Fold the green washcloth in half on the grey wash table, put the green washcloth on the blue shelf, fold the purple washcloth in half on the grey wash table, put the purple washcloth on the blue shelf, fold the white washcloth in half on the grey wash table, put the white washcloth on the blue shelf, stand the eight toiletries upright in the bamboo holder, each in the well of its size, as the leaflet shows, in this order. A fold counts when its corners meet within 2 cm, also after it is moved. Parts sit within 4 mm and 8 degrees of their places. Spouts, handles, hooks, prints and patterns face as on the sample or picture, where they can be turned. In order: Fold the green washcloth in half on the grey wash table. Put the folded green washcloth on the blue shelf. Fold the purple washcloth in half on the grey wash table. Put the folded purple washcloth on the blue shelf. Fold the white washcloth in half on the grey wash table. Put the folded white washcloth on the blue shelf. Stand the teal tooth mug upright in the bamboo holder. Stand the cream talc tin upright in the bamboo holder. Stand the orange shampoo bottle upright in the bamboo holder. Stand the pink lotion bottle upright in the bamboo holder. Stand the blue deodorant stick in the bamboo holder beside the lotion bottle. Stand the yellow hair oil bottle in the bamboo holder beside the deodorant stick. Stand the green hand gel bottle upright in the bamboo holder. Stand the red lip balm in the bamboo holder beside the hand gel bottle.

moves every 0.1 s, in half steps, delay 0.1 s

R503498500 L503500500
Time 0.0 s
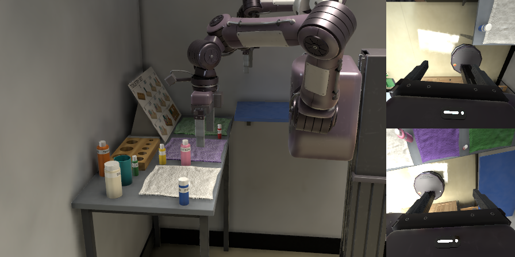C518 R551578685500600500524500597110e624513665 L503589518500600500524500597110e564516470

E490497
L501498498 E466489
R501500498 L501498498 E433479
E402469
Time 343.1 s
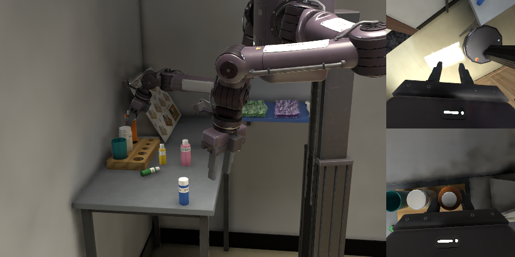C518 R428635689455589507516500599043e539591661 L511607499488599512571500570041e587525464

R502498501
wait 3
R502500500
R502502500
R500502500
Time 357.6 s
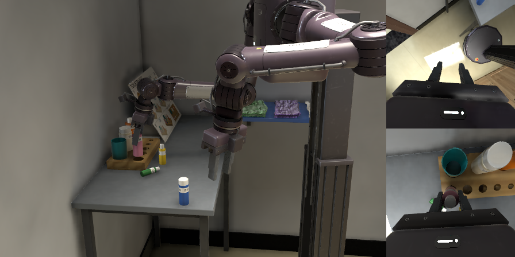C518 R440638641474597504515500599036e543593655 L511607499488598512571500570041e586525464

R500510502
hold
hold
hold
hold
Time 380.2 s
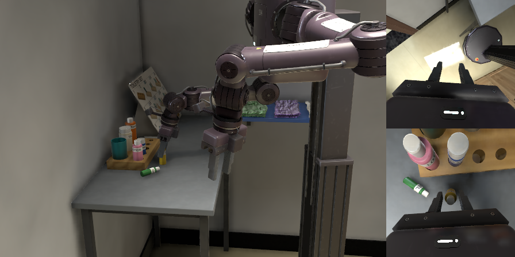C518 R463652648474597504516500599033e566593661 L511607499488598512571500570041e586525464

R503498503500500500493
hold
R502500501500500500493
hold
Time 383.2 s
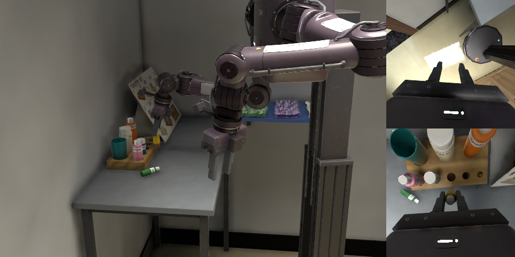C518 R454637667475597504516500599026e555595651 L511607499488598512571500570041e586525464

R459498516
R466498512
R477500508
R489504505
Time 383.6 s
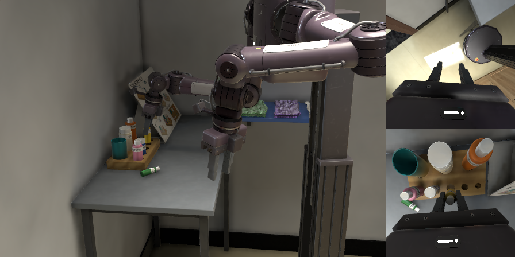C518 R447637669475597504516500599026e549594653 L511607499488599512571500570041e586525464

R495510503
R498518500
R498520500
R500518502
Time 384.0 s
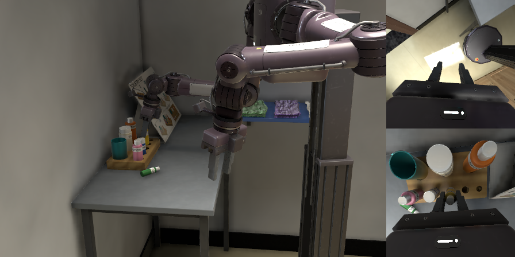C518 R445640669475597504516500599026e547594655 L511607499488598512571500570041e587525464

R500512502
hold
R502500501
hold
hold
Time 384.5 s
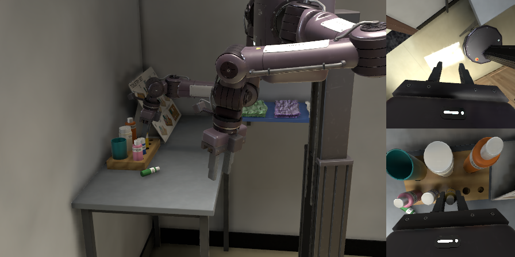C518 R445642669475597504516500599026e547593656 L511607499488598512571500570041e586525464

hold
R500500500
R500502500
R500504502
R502504501
R502504501
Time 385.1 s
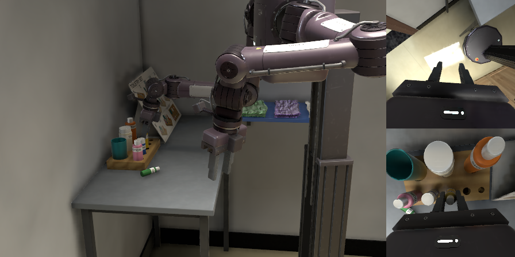C518 R445643669475597504516500599026e547593656 L511607499488598512571500570041e586525464

R502508501
R502508501
R502506501
R500504502
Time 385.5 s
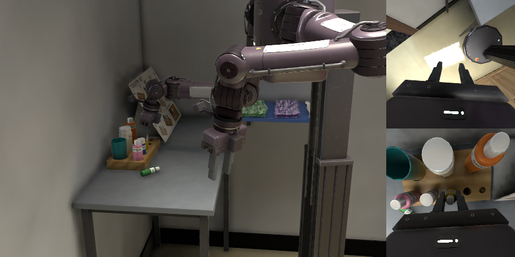C518 R445645669475597504516500599026e547593657 L511607499488598512571500570041e586525464

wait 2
R502498501
hold
R502500501
R502502501
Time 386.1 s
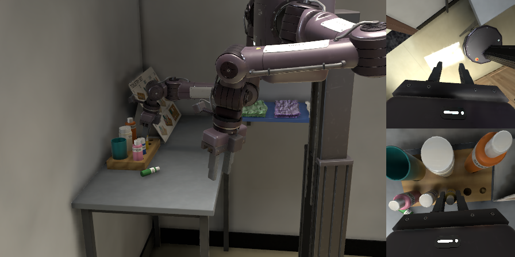C518 R445645669475597504516500599026e547593657 L511607499488598512571500570041e586525464

R502504501
R502506501
R500510502
R500512502
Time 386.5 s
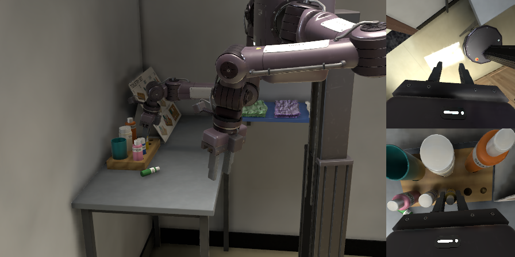C518 R445647669475597504516500599026e548593658 L511607499488598512571500570041e586525464

R502512501
R502510501
R502510501
R502508501
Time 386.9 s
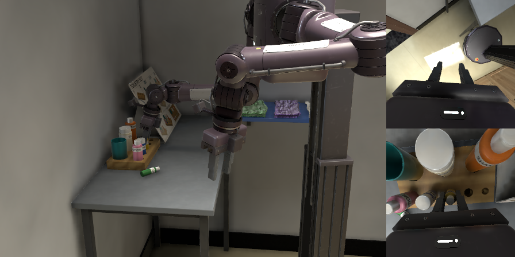C518 R445649669475597504516500599026e548593658 L511607499488598512571500570041e586525464

R502506501
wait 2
R500500502500500500510
R500500502500500500508
hold
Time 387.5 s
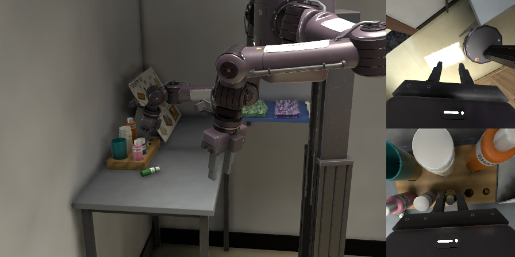C518 R445650669475597504516500599026e548593659 L511607499488598512571500570041e586525464

R502500501
R502498501
hold
hold
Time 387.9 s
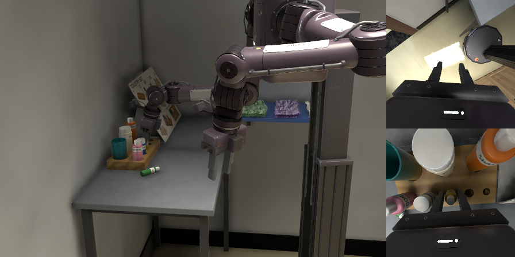C518 R445650669475597505516500599034e548593659 L511607499488599512571500570041e586525464

hold
hold
R502492501
R506482501
R510472500
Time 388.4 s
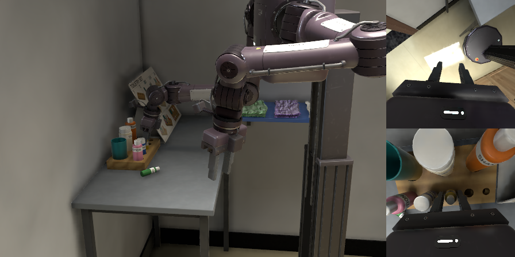C518 R445650669475597505516500599034e548593659 L511607499488598512571500570041e586525464

R512464499
R516460500
R520458499
R526460496
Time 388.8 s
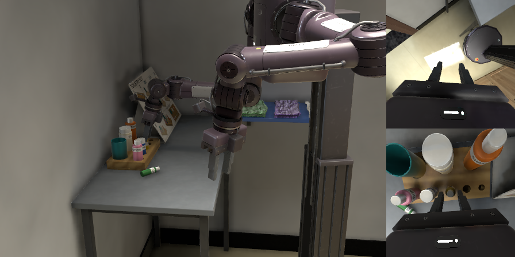C518 R447642669474597505516500599034e550594655 L511607499488598512571500570041e586525464

R530462495
R527476493498504500500
R520490491494510501500
R514496488488518503500
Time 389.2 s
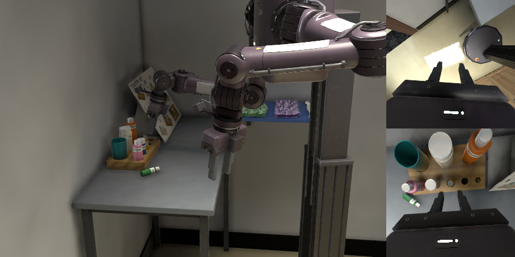C518 R453635667474596504518501598034e555595649 L511607499488598512571500570041e586525464

R509498487487522505500
R504498493493516504500
hold
R502498501498502500500e488500503
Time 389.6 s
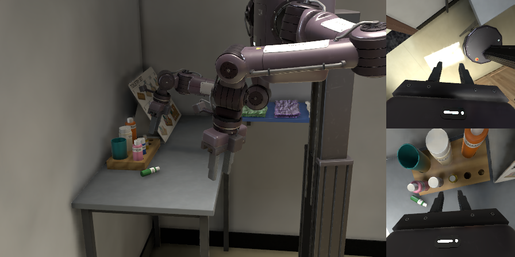C518 R455634664472596501530508595034e556595646 L511607499488598512571500570041e586525464

R505498495492510502500
R505498488487522505500
R508498484483528506500
R508496484483528506500
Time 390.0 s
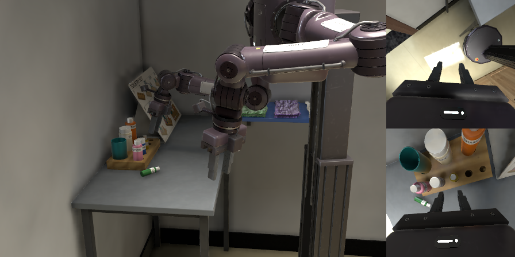C518 R455634663470595498538513592034e557595644 L511607499488599512571500570041e586525464

R508498484483526504500
R509500485484524504500
R506500492490516502500e503498495
Re493502514
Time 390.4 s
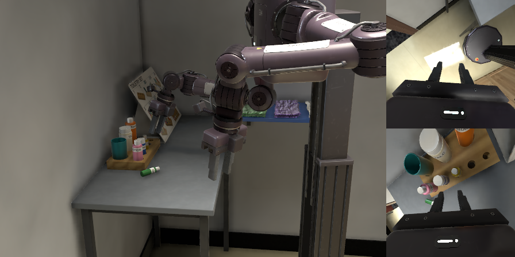C518 R457634659466594493554526580034e559594637 L511607499488598512571500570041e586525464

Re489502521
Re487502524
Re486502526
Re484502529
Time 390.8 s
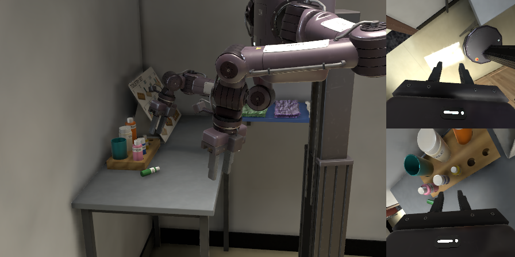C518 R457634659465594493557527578034e558594641 L511607499488598512571500570041e586525464

Re485502532
Re485500539
R500498502498502500500e488500542
R503500495494508501500e497500521
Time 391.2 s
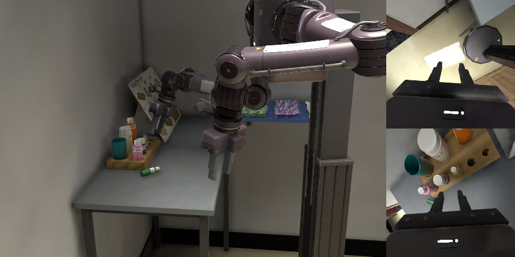C518 R457634659465593493557527578034e555595651 L511607499488598512571500570041e586525464

R507500488488518501500
R511498485484522502500
R511498485482524502500e516500480
R509498485482524502500
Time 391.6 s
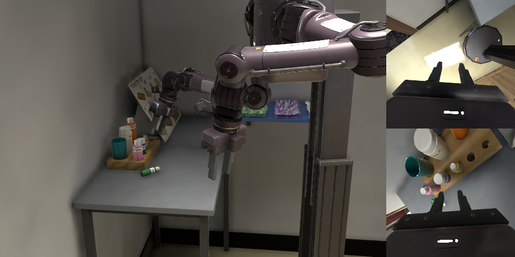C518 R458634656463592490564533569034e557595648 L511607499488598512571500570041e586525464

R507498488484522502500
R507500488484522502500e515500486
R507500486484522502503e516500490
R507502486482522500500e514498482
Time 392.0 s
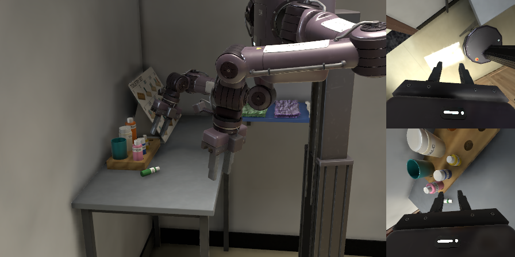C518 R459634653460590485575542552034e560595644 L511607499488599512571500570041e586525464

R507502486482522500500e513496476
R507504486482522500500
R505504486482522500500e513498485
R503504487484522500500e512500499
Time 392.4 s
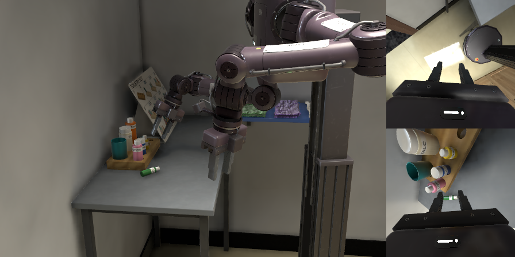C518 R461634649456587479582548529037e564594638 L511607499488598512571500570041e586525464

R505504488483522498500e511500495
R505506488481522498500e511498493
R503506487482520500500e513498501
R503506485481520498500e514500507
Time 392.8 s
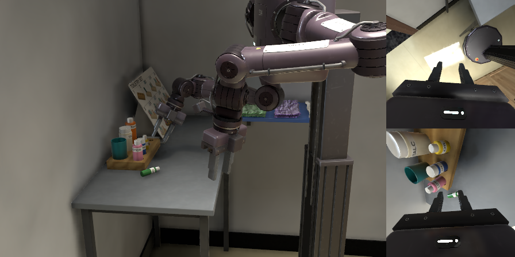C518 R461635646454585476586550511037e566594638 L511607499488598512571500570041e586525464

R505508486481520498500e513500509
R503508487479520499500e513500509
R503508487479520497500e511498510
R503508487481520497500e508498500
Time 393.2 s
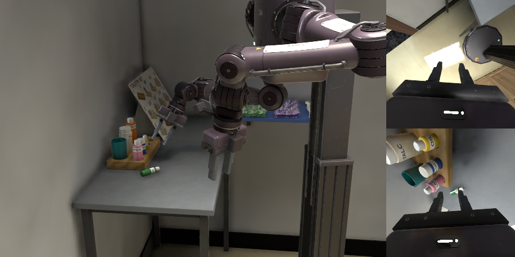C518 R461637642450581470586549487037e570593640 L511607499488598512571500570041e586525464

R501510487481520497500e507498494
R501510487481520497500e504498491
R501510487479520497500e505498495
R501512487479518497500e507500504
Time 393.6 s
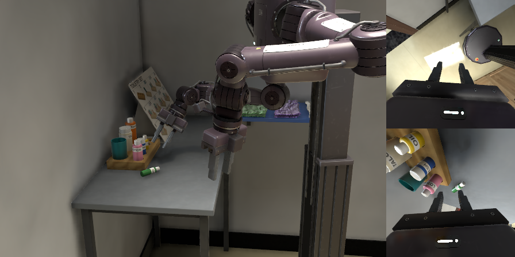C518 R461639639448579466585543470037e571593638 L511607499488598512571500570041e586525464

R501512487481518497500e507500511
R502512489480518495500e507500513
R499512488478518495500e502500501
R499512486478520495500e501500498
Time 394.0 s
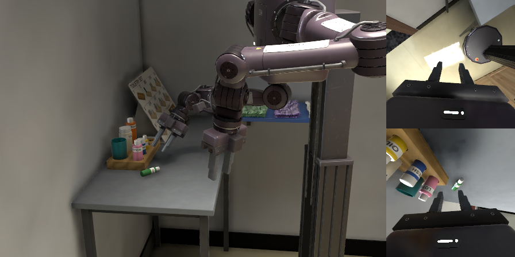C518 R461643636445574461580533450037e573593640 L511607499488598512571500570041e586525464

R498514484476520494500e502500501
R501516485473520492500e497500497
R498516484473520492500e494500493
R498518484473520492500e496500493
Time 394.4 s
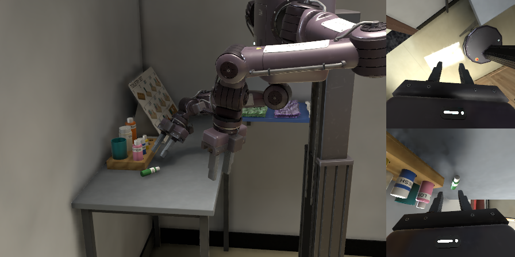C518 R460646632443569456572517433037e573593639 L511607499488598512571500570041e586525464

R499516486476520494500e497500497
R498510490480514495500e498500499
R501508494486510495500
R500504500493506498500
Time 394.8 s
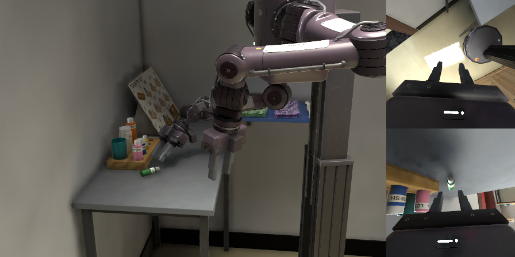C518 R460649629441565453564503423037e573593638 L511607499488598512571500570041e586525464

hold
hold
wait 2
R500502498
R497508495
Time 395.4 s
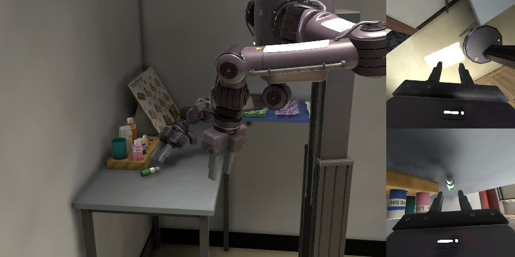C518 R460650629440564453562500422037e572593638 L511607499488598512571500570041e586525464

R492514494
R490518492
R488520493
R490518492500500500497
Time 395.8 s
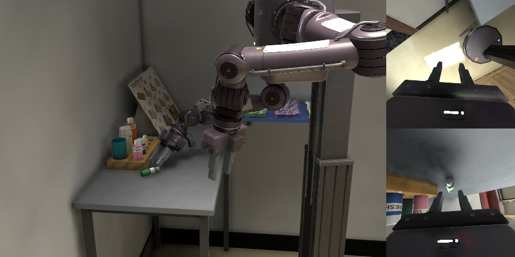C518 R457653627440564452562500422037e570593638 L511607499488598512571500570041e586525464

R492516494
R495514497
R498512499
R498508499
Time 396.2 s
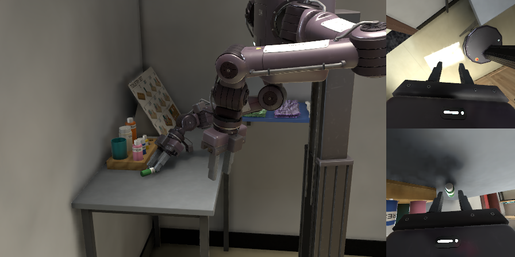C518 R455657625440564453562500422034e568593638 L511607499488598512571500570041e586525464

R498506499
R498504500
R500502502
hold
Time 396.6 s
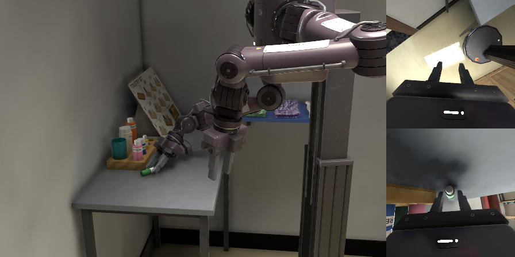C518 R455659625440564453562500422034e567594638 L511607499488598512571500570041e586525464

R502500501
hold
hold
R502500501500500500493
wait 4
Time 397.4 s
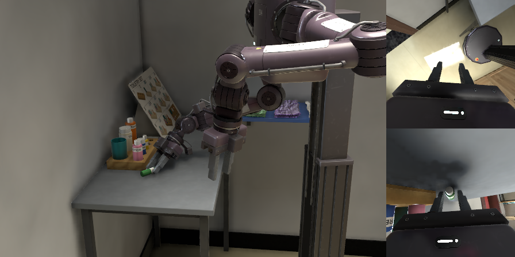C518 R455659625440565453562500422033e567594638 L511607499488598512571500570041e586525464

R500498502500500500493
hold
R500498502498500500493
hold
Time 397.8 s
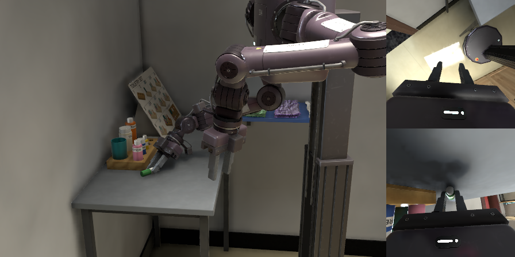C518 R455659625440564452562500422021e567594638 L511607499488598512571500570041e586525464

hold
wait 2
R502492501
R505486503
R505478505
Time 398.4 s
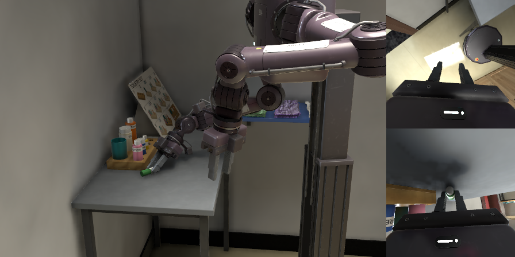C518 R455658625440564452562499422021e568594638 L511607499488598512571500570041e586525464

R505474505e511500510
R503476503e511500512
R503482503
R502490501
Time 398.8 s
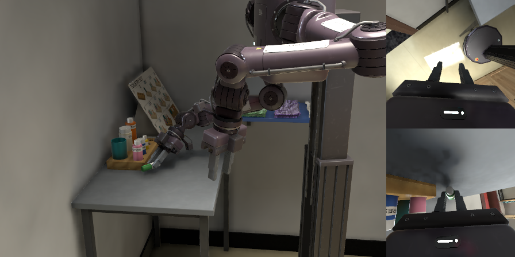C518 R455653625440564452562500422021e570593639 L511607499488598512571500570041e586525464

hold
hold
R505494503505498503500
R508490506510494506500
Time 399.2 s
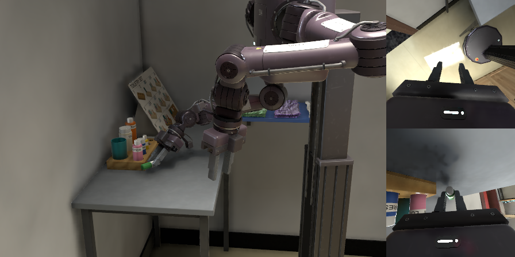C518 R456652625440564452562500422021e570593639 L511607499488598512571500570041e586525464

R511486510515490509500
R512484514521486511500
R514482517526484514500
R515478519526482514500
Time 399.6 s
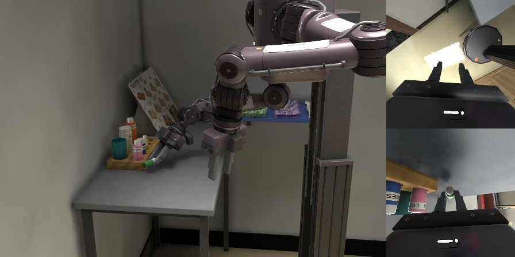C518 R457650627440566455567512427021e573593640 L511607499488598512571500570041e586525464

R515478519526482514500
R513480518526484514500
R511484520524484513500
R511486520523484511500
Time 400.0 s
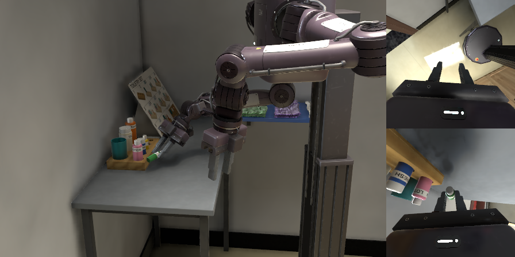C518 R460645631438568461573534441021e579592645 L511607499488598512571500570041e586525464

R512486524523486509500
R512486524521486509500
R510488524521486509500
R508488525523486509500
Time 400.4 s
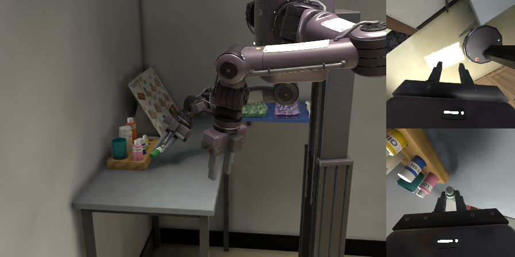C518 R463642636437570466576550459021e584591651 L511607499488598512571500570041e586525464

R511490526522484507500e510494534
R509490527522484507500e511492536
R507492527523486509500e510492531
R507492527520486507500
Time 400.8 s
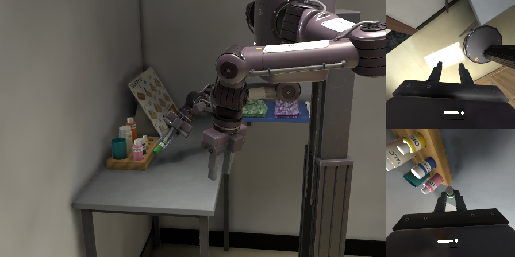C518 R464640641436571471577560478021e587589658 L511607499488598512571500570041e586525464

R507492529522484507500
R507492529522484507500
R507494529522484507500
R505494530522484507500
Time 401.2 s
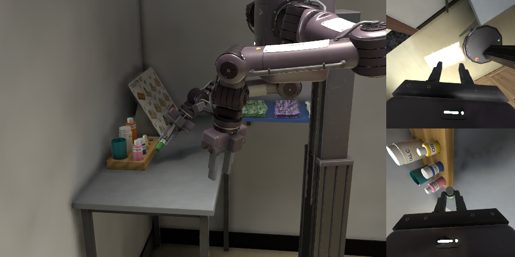C518 R465639646435572475575566495021e588588663 L511607499488598512571500570041e586525464

R505494528522486505500
R505494528524486504500
R503496530524484504500
R503496530522484505500
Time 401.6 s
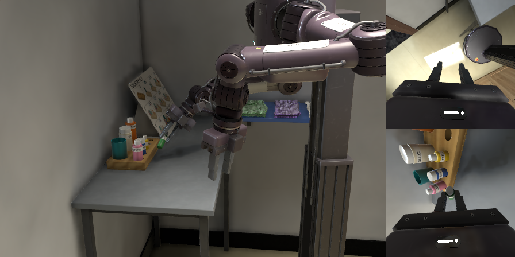C518 R466637652435574481572568516021e589585669 L511607499488598512571500570041e586525464

R501496531522484505500
R501496531524484504500
R499498529523484503500
R499498529521484503500
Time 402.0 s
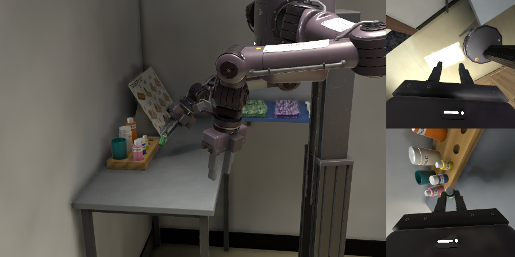C518 R466637659435574486566565539021e589583677 L511607499488598512571500570041e586525464

R497498530521484503500
R496498528523484503500
R495498528523484503500
R495498528523484503500
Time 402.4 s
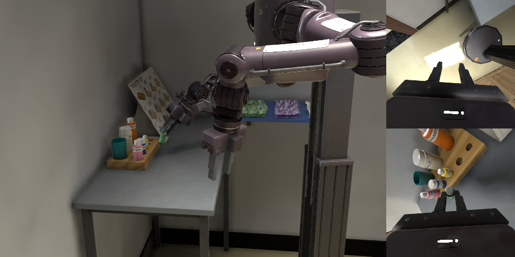C518 R465637665435575490559559555021e588581681 L511607499488598512571500570041e586525464

R493498529523484503500
R492500527523484501500e485486532
R490500525523484501500
R488498526523484501500
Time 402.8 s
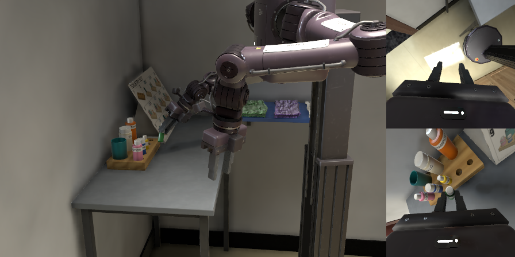C518 R463637671435576496549546574021e585577689 L511607499488598512571500570041e586525464

R489498523523484501500
R488498519523484501500
R485500516525482500500
R483500514526480498500
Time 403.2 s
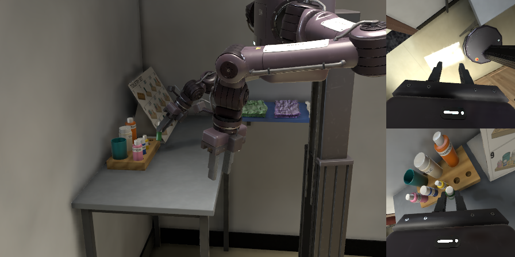C518 R460637675435576501541534585021e582576693 L511607499488599512571500570041e586525464

R483500514528480497500
R481500513528480497500
R481502513526480498500
R481502513524482498500
